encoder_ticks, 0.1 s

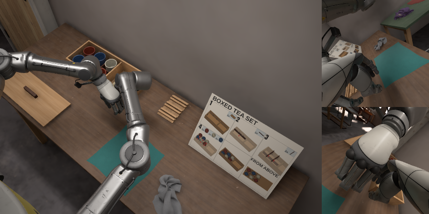R joints 93 18 -70 55 114 -64 -40, 725 134 161, 0 2 -100, -2 100 2, 31, tips 15 27 135, 25 74 136, 7 74 135, -11 75 131. L joints 97 60 -91 97 133 -50 -48, 645 133 162, 0 -2 -100, -1 100 -2, 32, tips 15 -27 134, 25 -75 135, 7 -74 135, -11 -76 132. Torso joints 635. Base. Camera 230 -558 1300, 41 38 -83, 66 -75 -2
3108,2254,1253,2679,3346,1324,1593,31,15,27,135,25,74,136,7,74,135,-11,75,131,3151,2731,1015,3149,3564,1474,1500,32,15,-27,134,25,-75,135,7,-74,135,-11,-76,132,635,0,0,2048

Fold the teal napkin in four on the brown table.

3104,2270,1247,2707,3342,1336,1614,31,14,27,135,25,74,136,7,74,135,-11,75,131,3154,2734,1008,3161,3559,1488,1516,33,15,-26,134,25,-76,135,7,-76,135,-11,-77,132,635,0,0,2048
